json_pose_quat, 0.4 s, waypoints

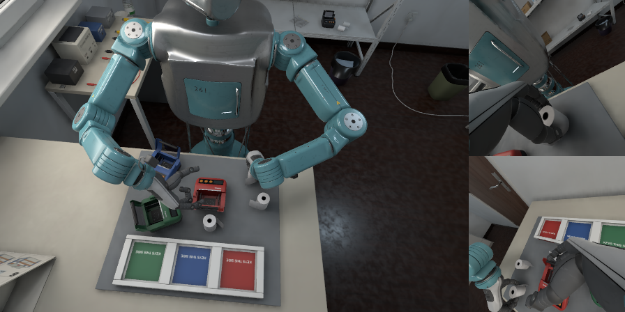R 513 1 205, -56 71 -42, 75 21 -63, 55, tips 15 0 124, 15 94 125, 6 44 74. L 371 171 53, -1 0 -100, 94 34 0, 38, tips 15 -18 125, 21 -71 126, 4 -70 126. Base. Camera 789 97 830, -52 0 -85, -7 100 4
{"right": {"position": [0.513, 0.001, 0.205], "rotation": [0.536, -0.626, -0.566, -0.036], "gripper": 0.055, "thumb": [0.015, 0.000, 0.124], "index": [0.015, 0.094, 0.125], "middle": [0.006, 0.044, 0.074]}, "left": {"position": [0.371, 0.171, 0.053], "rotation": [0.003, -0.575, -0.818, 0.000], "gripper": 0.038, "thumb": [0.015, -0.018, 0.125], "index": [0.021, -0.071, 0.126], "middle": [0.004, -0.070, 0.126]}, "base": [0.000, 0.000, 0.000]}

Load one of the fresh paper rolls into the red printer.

{"right": {"rotation": [0.531, -0.627, -0.569, -0.034], "gripper": 0.054, "middle": [0.006, 0.044, 0.075]}, "left": {"position": [0.371, 0.171, 0.059], "rotation": [-0.001, -0.575, -0.818, -0.001], "gripper": 0.021, "thumb": [0.016, -0.031, 0.122], "index": [0.021, -0.062, 0.124], "middle": [0.004, -0.066, 0.125]}, "base": [-0.001, 0.001, 0.000]}
